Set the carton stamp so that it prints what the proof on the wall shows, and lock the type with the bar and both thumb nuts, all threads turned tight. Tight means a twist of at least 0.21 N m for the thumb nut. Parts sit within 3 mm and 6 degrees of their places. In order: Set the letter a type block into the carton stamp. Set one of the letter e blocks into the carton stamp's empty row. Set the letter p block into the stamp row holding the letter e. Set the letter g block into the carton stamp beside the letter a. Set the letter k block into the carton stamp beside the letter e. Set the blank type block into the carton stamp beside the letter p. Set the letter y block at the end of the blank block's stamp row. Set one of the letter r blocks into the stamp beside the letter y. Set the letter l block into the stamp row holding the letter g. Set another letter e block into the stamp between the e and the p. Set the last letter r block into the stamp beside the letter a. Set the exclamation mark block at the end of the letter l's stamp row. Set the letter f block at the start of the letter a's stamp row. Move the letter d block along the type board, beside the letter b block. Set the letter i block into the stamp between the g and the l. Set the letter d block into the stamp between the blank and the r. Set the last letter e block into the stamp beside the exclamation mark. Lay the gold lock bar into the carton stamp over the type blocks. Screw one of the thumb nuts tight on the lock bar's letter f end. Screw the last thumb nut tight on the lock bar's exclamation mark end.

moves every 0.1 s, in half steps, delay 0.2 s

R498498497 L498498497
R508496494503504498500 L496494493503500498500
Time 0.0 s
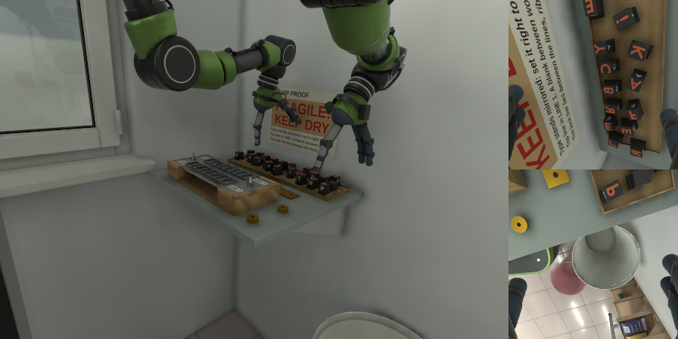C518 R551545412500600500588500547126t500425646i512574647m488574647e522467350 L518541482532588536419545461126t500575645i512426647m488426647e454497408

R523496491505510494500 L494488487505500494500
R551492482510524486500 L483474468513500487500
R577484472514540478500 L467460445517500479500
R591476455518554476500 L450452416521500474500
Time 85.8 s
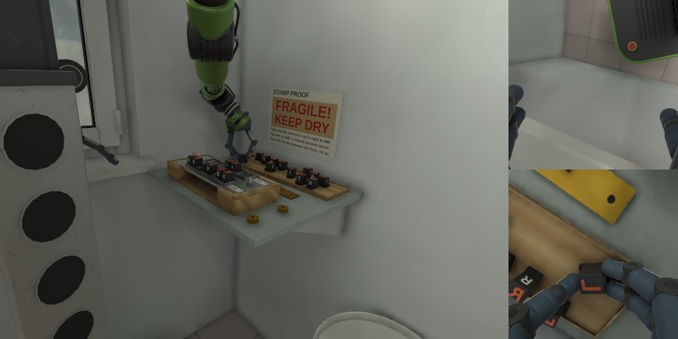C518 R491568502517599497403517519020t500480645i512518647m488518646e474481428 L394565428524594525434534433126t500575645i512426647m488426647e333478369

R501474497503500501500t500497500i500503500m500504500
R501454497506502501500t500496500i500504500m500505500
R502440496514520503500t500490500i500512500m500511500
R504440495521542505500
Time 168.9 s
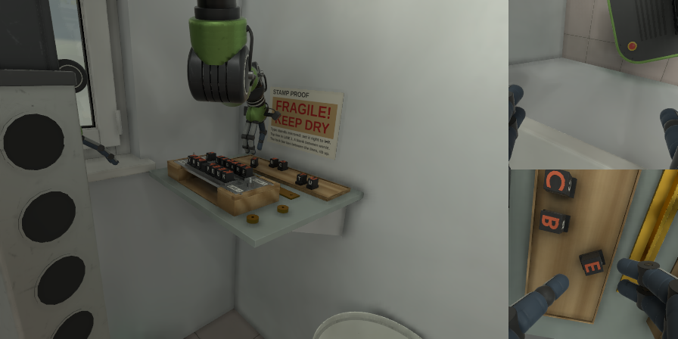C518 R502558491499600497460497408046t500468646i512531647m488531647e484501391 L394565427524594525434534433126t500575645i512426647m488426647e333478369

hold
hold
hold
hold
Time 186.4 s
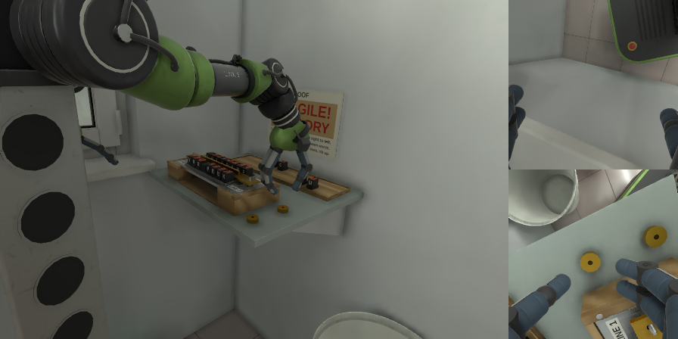C518 R519562409497600499407497464043t500469646i512530647m488529646e457493333 L394565427524594525434534433126t500575645i512426647m488426647e333478369

hold
hold
R501518502502502499500t500505500i500495500m500495500
R501536504
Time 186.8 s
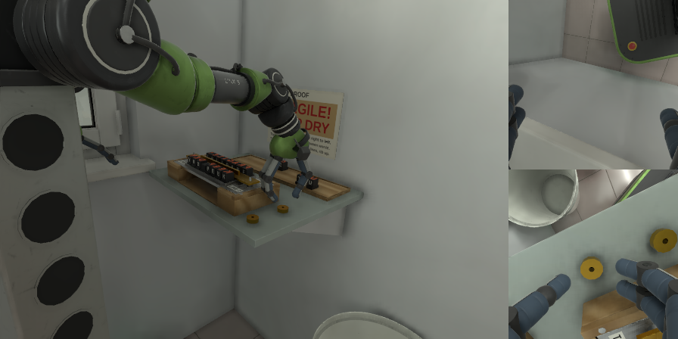C518 R519565409497600499407497464043t500469646i512530647m488529646e457493333 L394565427524594525434534433126t500575645i512426647m488426647e333478369

R501548504t500505500i500495500
R501546504t500505500i500495500m500495500
R501532504t500505500i500495500m500495500
Rt500505500i500495500
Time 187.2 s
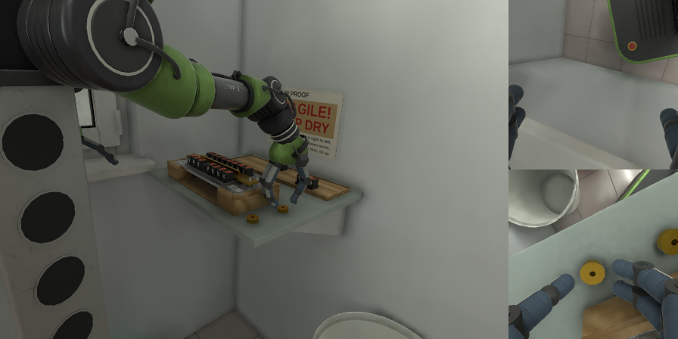C518 R519571410498600499406498465033t500474645i512525647m488525646e458494334 L394565427524594525434534433126t500575645i512426647m488426647e333478369

Rt500505500i500495500m500495500
Rt500505500i500495500m500495500
Rt500505500i500495500
R499498498t500501500i500495500m500500501
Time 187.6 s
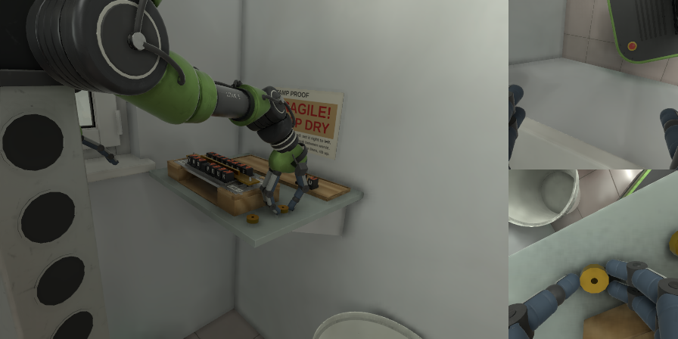C518 R519573410498600500406498465023t500480645i512519647m488520646e459494334 L394565427524594525434534433126t500575645i512426647m488426647e333478369

R499482498t500503499i500498499m500498499
R499458498500498500500t500506497i500496498m500495498
R497426502500496500500t500505498i500498498m500497498
R489402505500490500500t500504499m500498499
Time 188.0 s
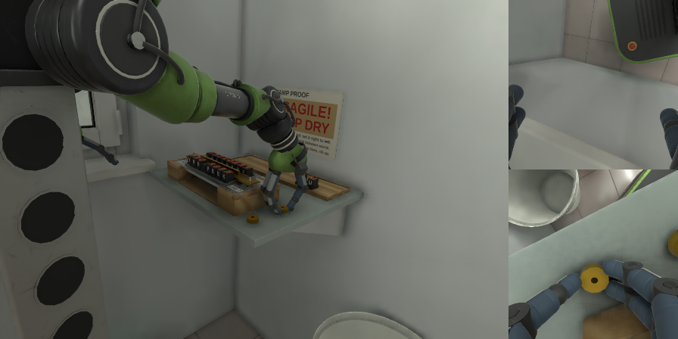C518 R519572410498600500406498465020t500480646i512518647m488518647e459494333 L394565427524594525434534433126t500575645i512426647m488426647e333478369

R467398515500472500500i500497499
R441412528500450500500t500504499i500496499m500497499
R418442539500430500500t500505498i500495499m500496499
R408472543498422501500t500506498
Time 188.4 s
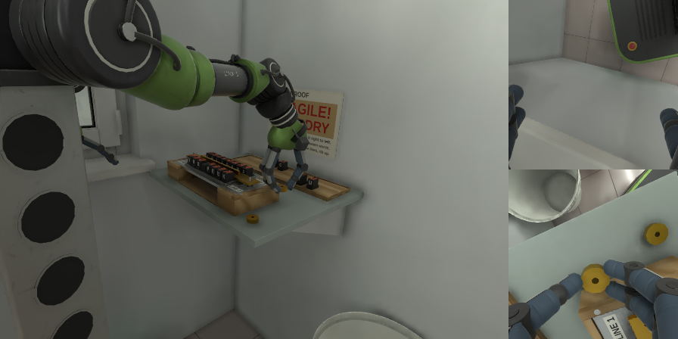C518 R515556412499600500410499456020t500481645i512518646m488518646e460492328 L394565427524594525434534433126t500575645i512426647m488426647e333478369

R424500537498434501500
R448518526500454500500
R473520514501474502500
hold
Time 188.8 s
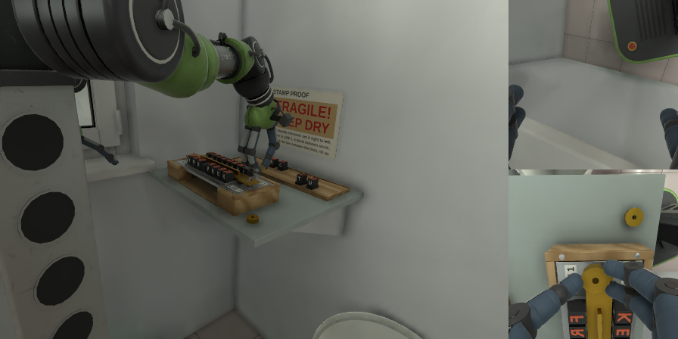C518 R501551418500600498436498423019t500482645i512518647m488518646e470491322 L394565427524594525434534433126t500575645i512426647m488426647e333478369

R497504502
hold
hold
R501502502
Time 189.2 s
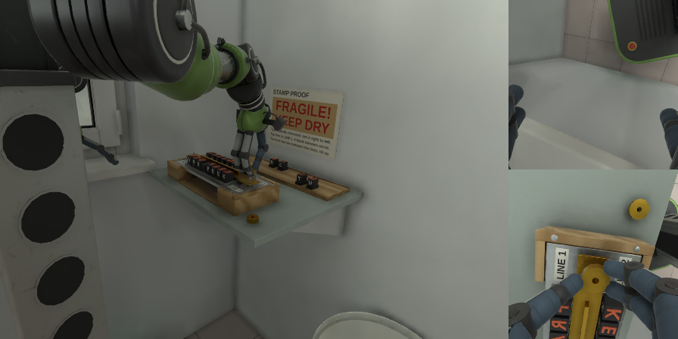C518 R499553419499600498443498418019t500482645i512518647m488518646e470490322 L394565427524594525434534433126t500575645i512426647m488426647e333478369

R501506502
R502510503
R502510503
R502510503
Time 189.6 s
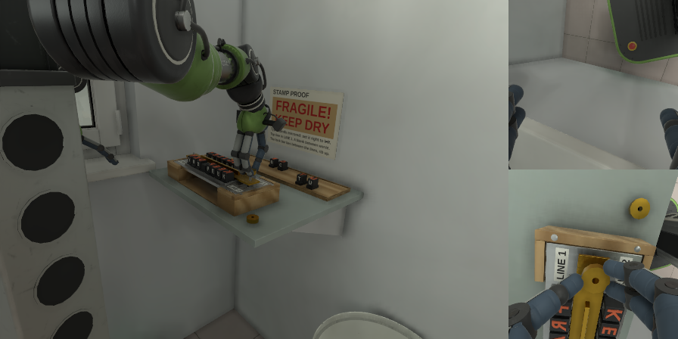C518 R499554419499600499442498418019t500482645i512518647m488518646e470491322 L394565427524594525434534433126t500575645i512426647m488426647e333478369

R501512502
R500512500
R500512500
hold
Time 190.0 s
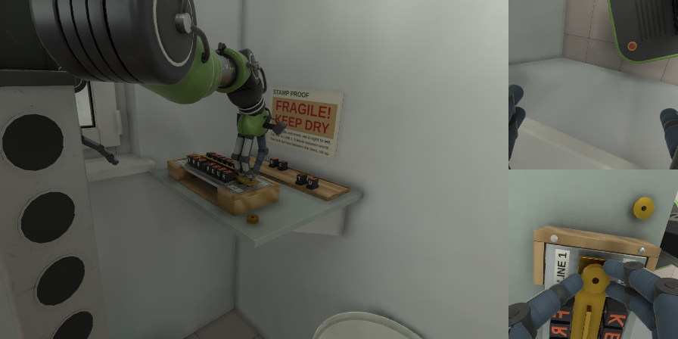C518 R499556420499600498442498418019t500482645i512518647m488518646e470491323 L394565427524594525434534433126t500575645i512426647m488426647e333478369

R501506502
hold
Ri500494498
R500500500
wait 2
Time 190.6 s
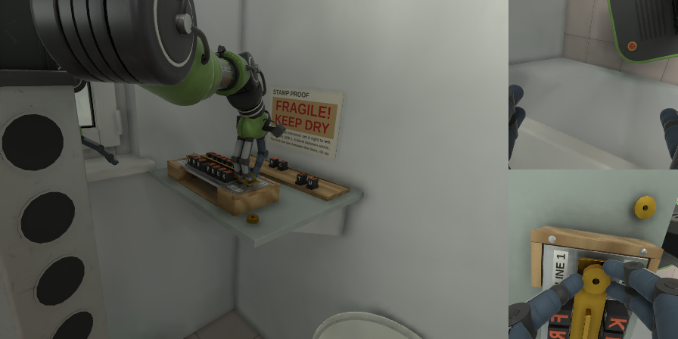C518 R499557420499600499442498418018t500482645i512518646m488518646e470491323 L394565427524594525434534433126t500575645i512426647m488426647e333478369

R503500501
hold
hold
R494502487t500503499i500497499m500498500
R492504474t500501500i500499500m500499500
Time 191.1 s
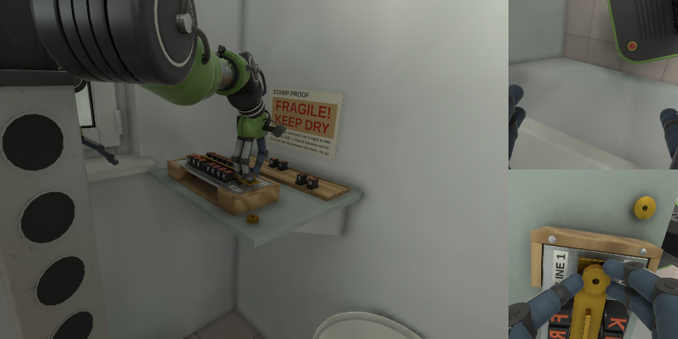C518 R499557420499600498442498418018t500482645i512518646m488518646e470491323 L394565427524594525434534433126t500575645i512426647m488426647e333478369

R514504464t500499500i500502500m500502500
R540504463
R544502494m500502500
R528500534t500502499
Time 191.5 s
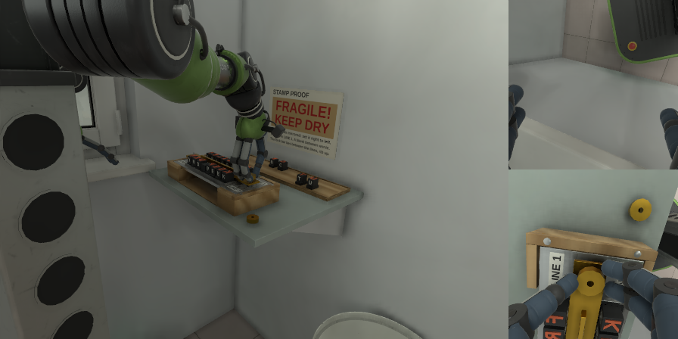C518 R500557416499600499443498418024t500477646i512517646m488518646e465489321 L394565428524594525434534433126t500575645i512426647m488426647e333478369

R490500560t500499500
R456500559t500499500
R434500535
R438500501m500488498
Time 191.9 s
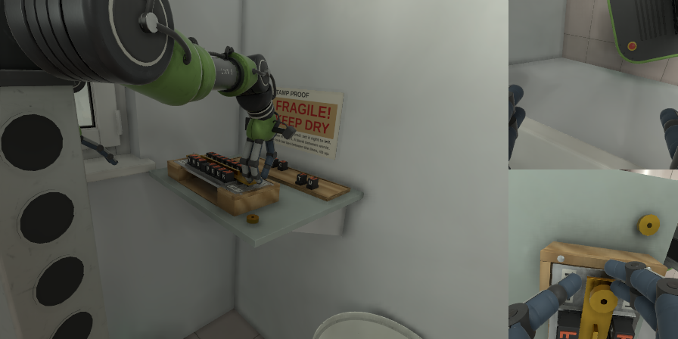C518 R503557420499600498443498418027t500480645i512519646m488529648e469492326 L393564427524594525434535433126t500575645i512426647m488426647e333478369

R468500466m500494499
R506500441i500495499m500498500
R545500445i500498500m500501500
R568502461i500499500
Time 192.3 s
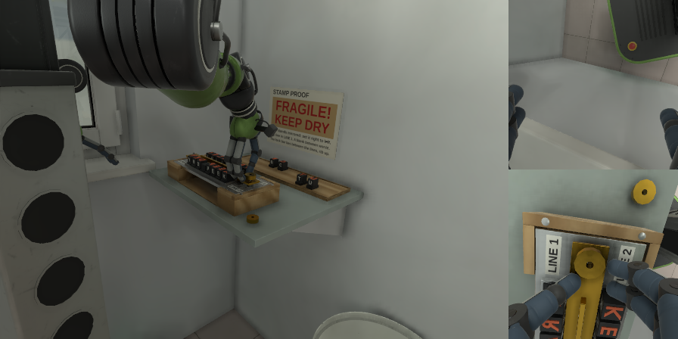C518 R494557420499600499443498418024t500478645i512520646m488518646e474490320 L394565427524594525434534433126t500575645i512426647m488426647e333478369

R561502497t500510498i500501500
R537500537t500509498i500501500
R493500561t500502500
R457500561
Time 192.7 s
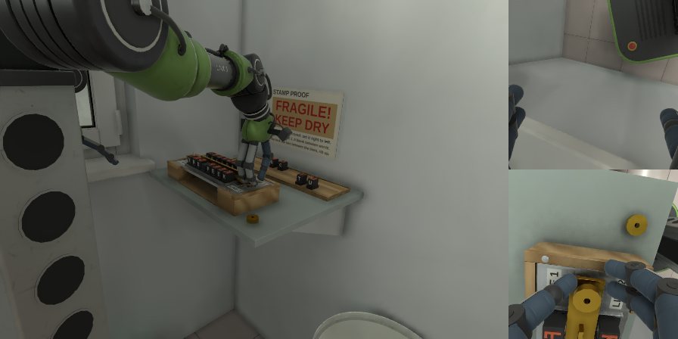C518 R504557416499600499442498418024t500479645i512520646m488520646e463490324 L394565427524594525434534433126t500575645i512426647m488426647e333478369

R434500535m500493499
R438500501t500499500m500488498
R466500465i500492499m500494499
R506500441i500494499m500498500
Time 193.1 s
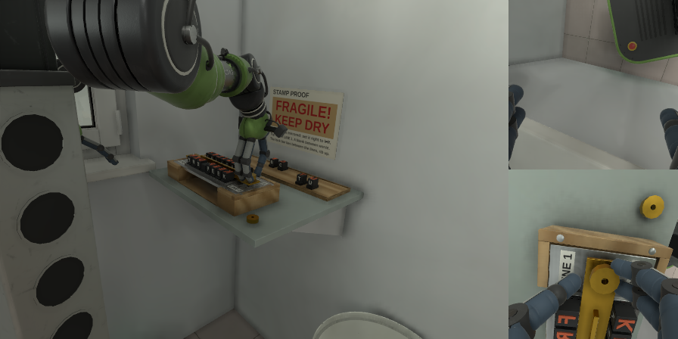C518 R497557423499600498443498418027t500480645i512526648m488522647e475492324 L394564427524594525434534433126t500575645i512426647m488426647e333478369

R547500444i500498500m500501500
R569502463
R561502497t500510498
R537500537t500509498
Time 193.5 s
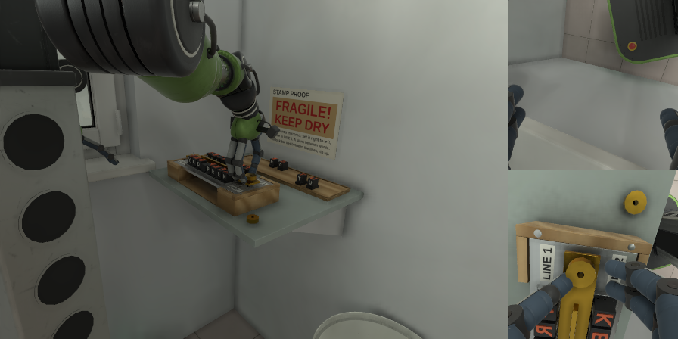C518 R499557416499600499443498418031t500471647i512519647m488519647e465488320 L394565428524594525434534433126t500575645i512426647m488426647e333478369

R493500561t500503500
R457500561t500500501
R434500535t500499501m500493499
R438500501t500499500m500488498
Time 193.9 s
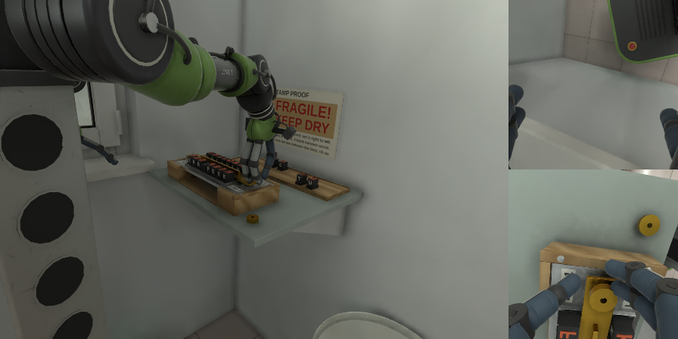C518 R503558420499600498443498418027t500480645i512520647m488529648e469492326 L394564427524594525434534433126t500575645i512426647m488426647e333478369

R466500465i500492498
R506500441m500498500
R545500445i500499500m500501500
R569502463
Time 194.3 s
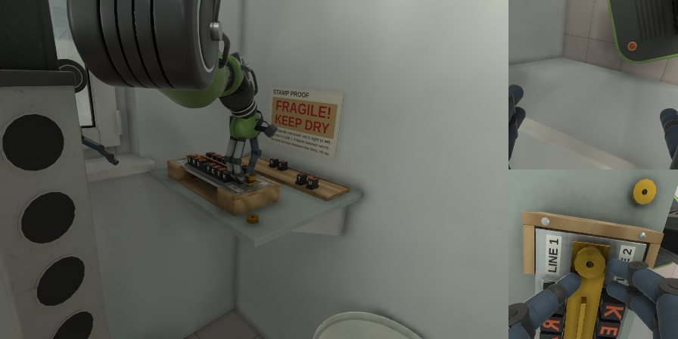C518 R494557420499600499443498418024t500478646i512520647m488519647e475490320 L394565427524594525434534433126t500575645i512426647m488426647e333478369

R563502496t500510498
R537500537t500509498
R493500561t500502500
R457502561
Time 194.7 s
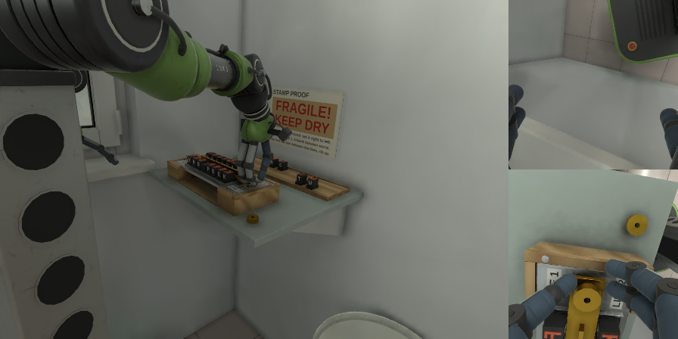C518 R504557416499600499442498418024t500478646i512520647m488520647e463490324 L394565427524594525434534433126t500575645i512426647m488426647e333478369

R434500535m500493498
R437500499t500499500m500488498
R466500465i500492498m500494499
R506500441m500499500
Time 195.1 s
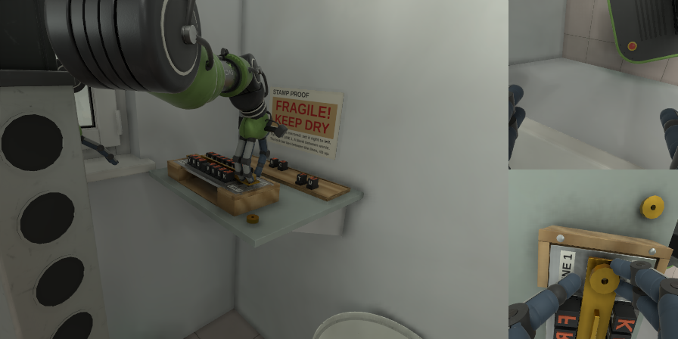C518 R497557423499600498443498418027t500479646i512526648m488522647e475492324 L394564427524594525434534433126t500575645i512426647m488426647e333478369

R547500444i500498499
R569502463
R562504499t500511498i500501500
R537500537t500510497
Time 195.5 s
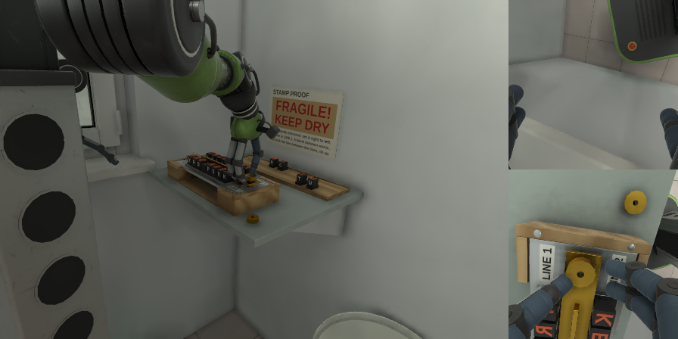C518 R498557416499600499443498418032t500470647i512519646m488519646e465488320 L394565428524594525434534433126t500575645i512426647m488426647e333478369

R493500561t500503499
R457500561t500499500
R435500537t500498501m500493499
R438500501i500499500m500488498
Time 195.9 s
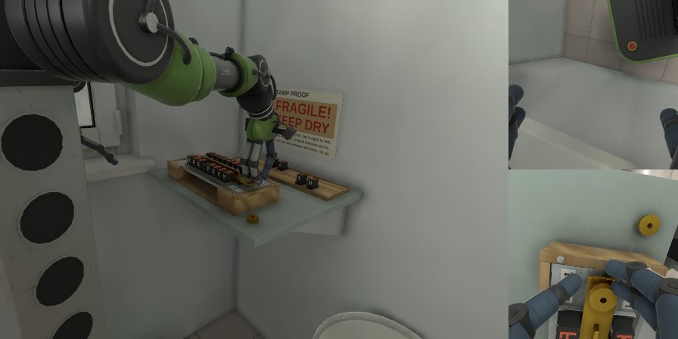C518 R503558420499600498443498418027t500481645i512520646m488529648e469492326 L394564427524594525434534433126t500575645i512426647m488426647e333478369

R466500465i500492499m500494499
R506500441i500494499m500499500
R547500444i500498500
R569502463
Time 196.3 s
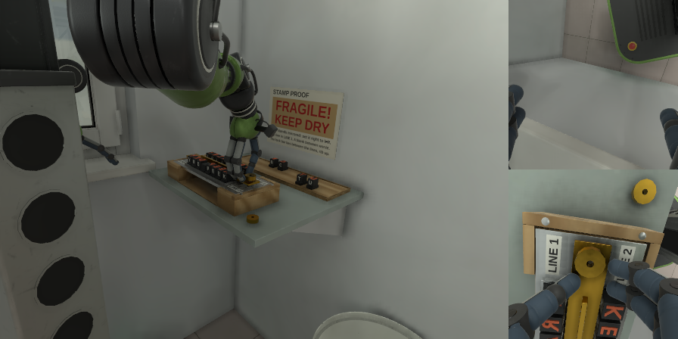C518 R494557420499600499443498418024t500478646i512521647m488519646e475490320 L394565427524594525434534433126t500575645i512426647m488426647e333478369

R561504497t500510498
R537500537t500509498
R493500561t500502499
R457500561
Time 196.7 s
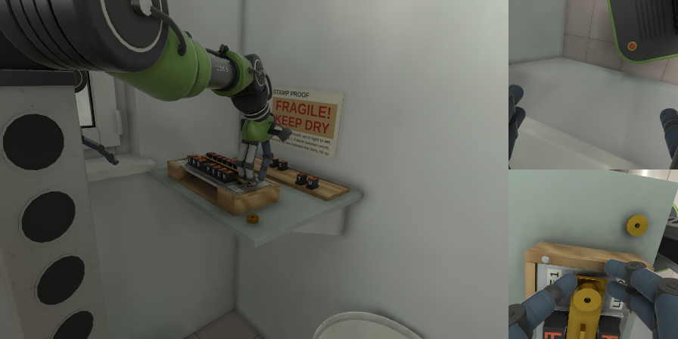C518 R504558416499600499442498418024t500478646i512520647m488519647e463490324 L394565427524594525434534433126t500575645i512426647m488426647e333478369

R434502535
R436502502m500488498
R470502474
R510500457i500495498m500498499
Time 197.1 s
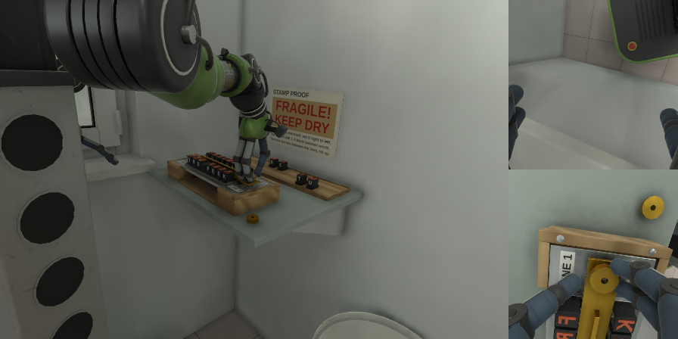C518 R497558422499600498443498418027t500479645i512526648m488522647e475492324 L394564427524594525434534433126t500575645i512426647m488426647e333478369

R530498473497500502500t500499501i500499500m500501500
R530498494495500503500
R519498507495500503500t500504499i500501500
Rt500504499
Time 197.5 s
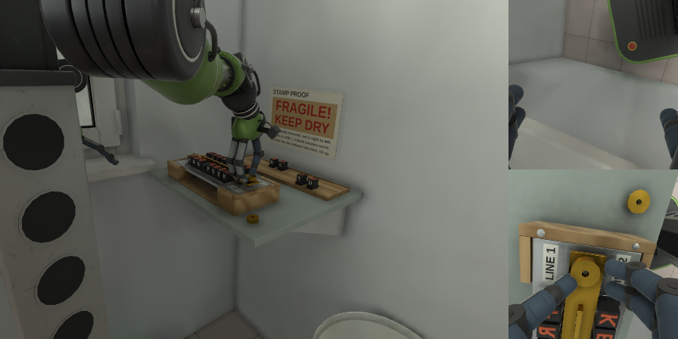C518 R497557419499600498443497418027t500475646i512520647m488519646e470490322 L393565428524594525434534433126t500575645i512426647m488426647e333478369

R505500504
Rt500501500
hold
hold
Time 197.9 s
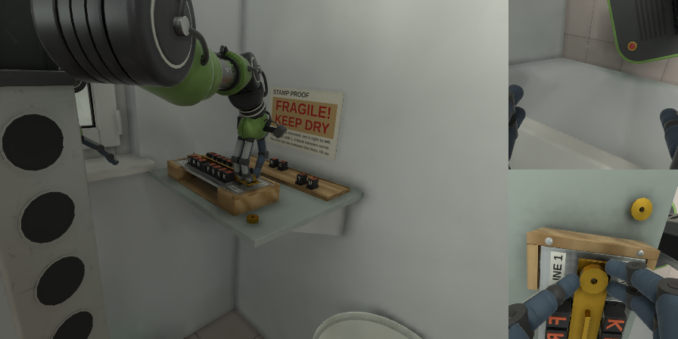C518 R499557419497600496443495418024t500479645i512520646m488520647e469491324 L394564427524594525434534433126t500575645i512426647m488426647e333478369

hold
R492502488502500499500
R490502475503500498500
R514502467503500498500
R539504469
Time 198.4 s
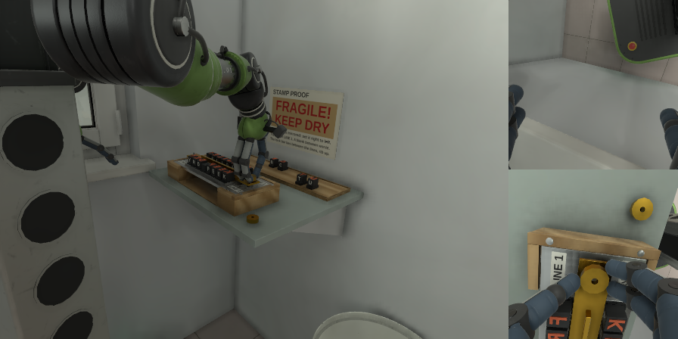C518 R499557419498600497443496418025t500477646i512520646m488520647e470490322 L394565427524594525434534433126t500575645i512426647m488426647e333478369

R544504497t500506498
R528500534t500504499
R490500560t500501500
R456500559
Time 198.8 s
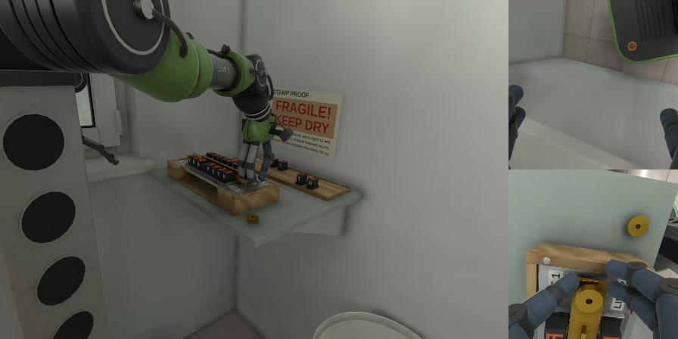C518 R504558416498600498443498418024t500479645i512520646m488520647e463491325 L394564427524594525434534433126t500575645i512426647m488426647e333478369

R434500535m500493498
R437500499502502499500i500499500m500489498
R466500465i500492499m500495499
R506500441m500499500
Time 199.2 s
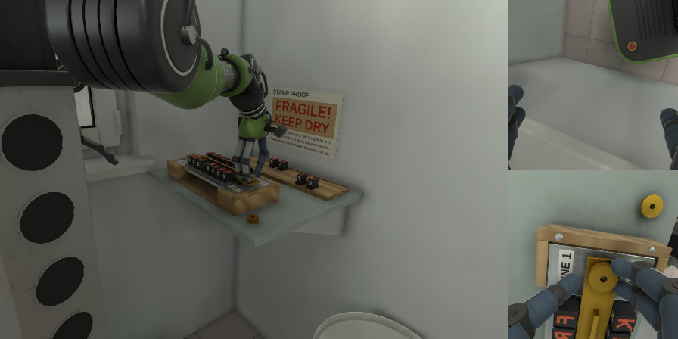C518 R497558423499600498443497418027t500479646i512526647m488522647e475492325 L394564427524594525434534433126t500575645i512426647m488426647e333478369

R544502441i500498500
R565502461t500509498m500501500
R558502500t500512497i500501500
R536500539t500510497
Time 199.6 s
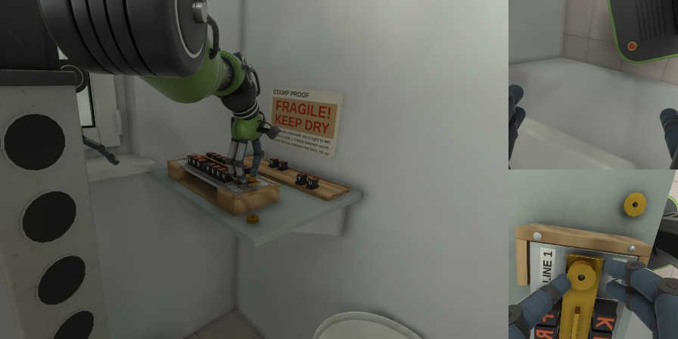C518 R499558416499600498443498418031t500471647i512519647m488519646e466488320 L394565428524594525434534433126t500575645i512426647m488426647e333478369

R494500562t500502499
R457500561t500498500
R434500535t500497501
R435500501m500489498
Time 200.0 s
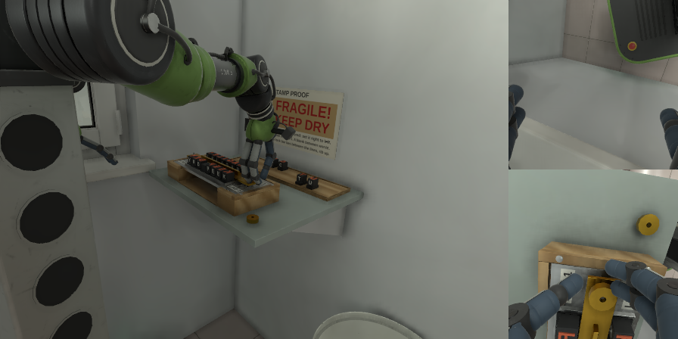C518 R503558420499600498443497418025t500482644i512520647m488529648e469493326 L394564427524594525434535433126t500575645i512426647m488426647e333478369

R466500465i500492499
R506500441i500495499m500499500
R546500442i500498499
R570502460
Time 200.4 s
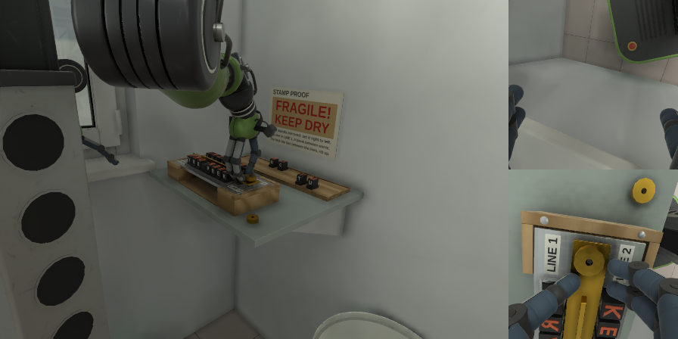C518 R494558420499600498443498418024t500478645i512521647m488519646e475490320 L394565427524594525434534433126t500575645i512426647m488426647e333478369

R564504495t500511498i500501500
R539500536t500510498
R493500561t500503499
R456500559t500499500
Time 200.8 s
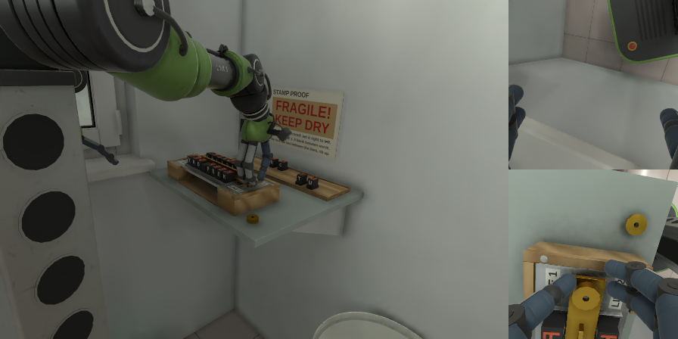C518 R504558416499600498442498418024t500478646i512520646m488519646e463490324 L394565427524594525434534433126t500575645i512426647m488426647e333478369

R434500535
R436500502m500489498
R465500466i500493499m500495499
R506500441m500499500
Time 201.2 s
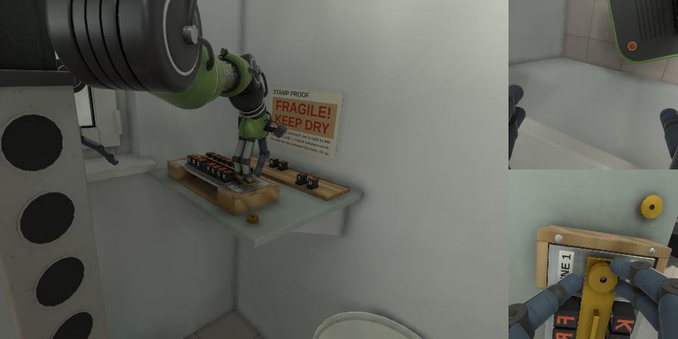C518 R497558422499600498443497418028t500479645i512526648m488522647e475492324 L394564427524594525434534433126t500575645i512426647m488426647e333478369

R547500444i500498500
R571502462t500504499
R563504496t500511498
R539500536t500509498
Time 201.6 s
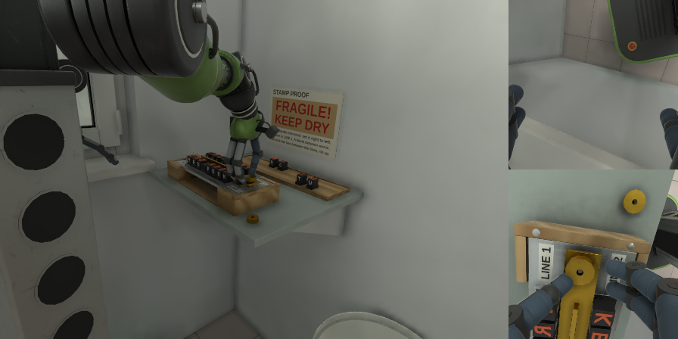C518 R498557416499600498443498418032t500470647i512520647m488520646e466488320 L393565428524594525434534433126t500575645i512426647m488426647e333478369

R494500559t500502500
R457500561
R434500535m500493499
R437500504t500499500m500488498
